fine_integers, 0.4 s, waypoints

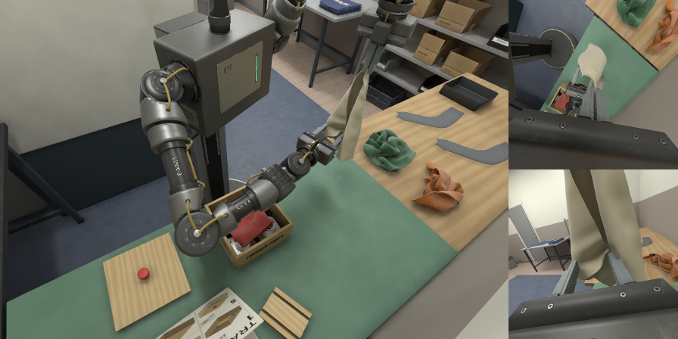R 456 70 1113, 8 100 0, 100 -8 1, 54. L 479 97 1329, 0 1 -100, 100 4 0, 2. Base. Camera 614 -568 1639, -37 52 -77, 79 62 4
45593,7035,111259,-12630,-11723,-12754,5448,47942,9725,132852,-21755,-22592,-55,200,0,0,0

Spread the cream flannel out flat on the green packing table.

45528,7075,111299,-12628,-11730,-12756,5448,47950,9720,132856,-21774,-22573,-58,0,4,0,5
